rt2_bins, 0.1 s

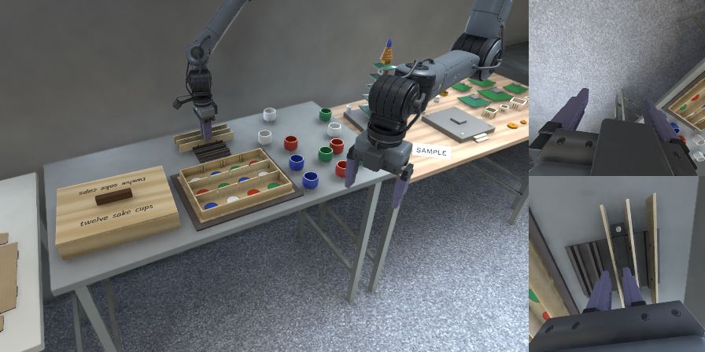R 236 -495 55, 0 -1 -100, -42 -91 1, 22. L 414 206 268, 0 0 -100, 0 -100 0, 94. Base. Camera 1028 412 770, -62 -50 -61, -62 78 0

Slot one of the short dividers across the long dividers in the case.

0 128 128 122 128 128 128 195 128 128 128 128 128 128 0 128 128 128
